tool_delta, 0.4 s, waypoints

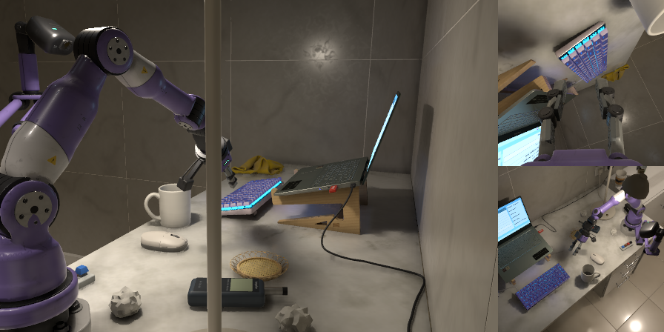R -55 223 911, 18 67 72, -81 -32 50, 36. Camera 356, 0 21 98, 100 -1 0

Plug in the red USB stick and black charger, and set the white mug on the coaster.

R534595506518540461500
